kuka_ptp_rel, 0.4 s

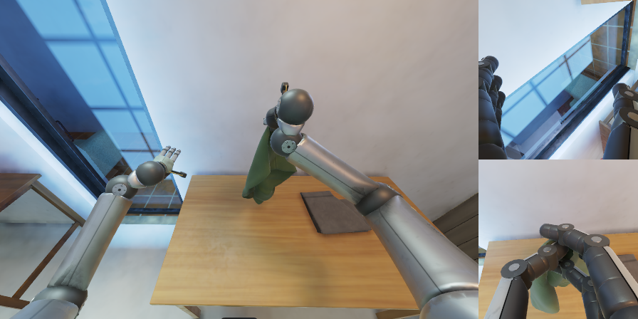R joints 65 23 -56 112 65 -112 82, 670 -129 581, 82 -4 -58, -2 -100 4, 0, tips 0 3 141, 23 -10 140, 0 17 151, -23 -10 140. L joints 19 32 -10 116 -37 -77 39, 664 319 379, 79 22 -57, -61 38 -70, 126, tips 0 76 145, 23 -74 147, 0 -74 147, -23 -74 147. Torso joints 914. Base. Head 0 40. Camera 141 1 854, 76 0 -65, 0 -100 0

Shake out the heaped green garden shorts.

R: PTP_REL {A1 -3.22, A2 -2.93, A3 7.59, A4 -2.83, A5 -3.76, A6 -1.42, A7 6.46}
